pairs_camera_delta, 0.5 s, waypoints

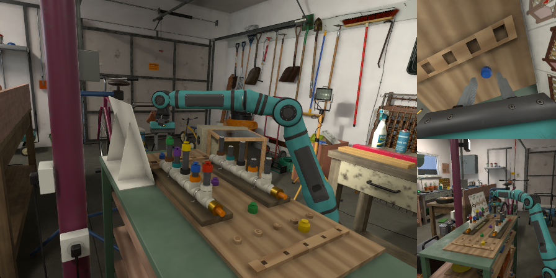R -221 38 1173, -5 97 22, -94 3 -34, 43. Camera 376, 6 -97 -22

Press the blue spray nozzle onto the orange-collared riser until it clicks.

position x=-2 y=+39 z=+9 rotation rx=+0.0 ry=+0.0 rz=+0.1
